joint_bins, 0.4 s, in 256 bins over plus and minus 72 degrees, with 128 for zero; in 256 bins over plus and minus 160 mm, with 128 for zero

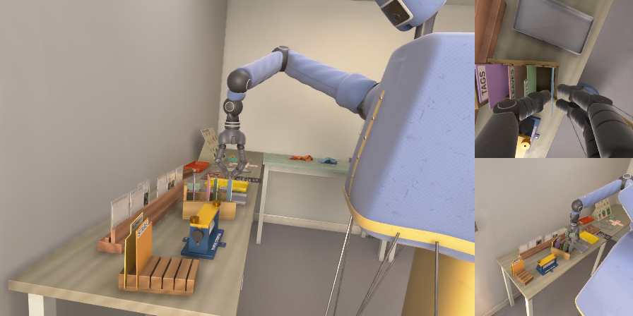R joints 119 37 -122 127 -70 12 -31, 600 -194 182, -3 -6 -100, -90 -43 6, 8, tips 0 -16 176, 15 15 178, -15 15 178. Torso joints 706. Camera 299 844 428, 25 -95 -17, -96 -27 9

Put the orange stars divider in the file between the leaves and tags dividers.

129 117 133 124 129 135 138 14 128 128 128 128 128 128 128 128 128 128
